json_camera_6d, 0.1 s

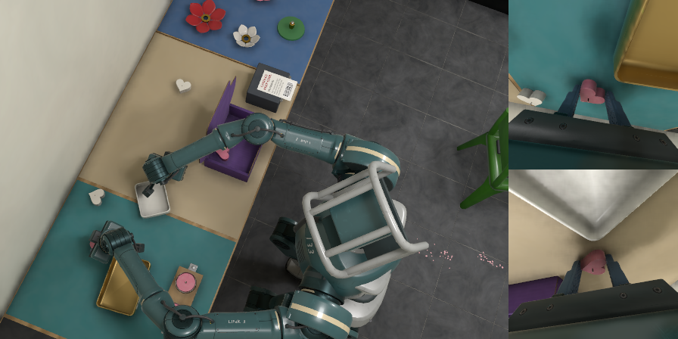R -251 -15 1689, 9 -8 99, -93 -36 5, 44. L -457 214 1587, -48 13 87, -36 87 -33, 45. Base. Camera 1618, 8 -34 -94
{"right": {"position": [-0.251, -0.015, 1.689], "rotation": [-0.349, 0.931, 0.107, -0.933, -0.355, 0.053], "gripper": 0.044}, "left": {"position": [-0.457, 0.214, 1.587], "rotation": [0.796, 0.474, 0.376, -0.363, 0.871, -0.330], "gripper": 0.045}, "base": [0.000, 0.000, 0.000]}

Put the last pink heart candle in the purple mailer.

{"right": {"position": [-0.251, -0.015, 1.682], "rotation": [-0.349, 0.931, 0.106, -0.933, -0.355, 0.053], "gripper": 0.041}, "left": {"position": [-0.455, 0.212, 1.582], "rotation": [0.797, 0.474, 0.375, -0.363, 0.872, -0.330], "gripper": 0.043}, "base": [0.000, 0.000, 0.000]}
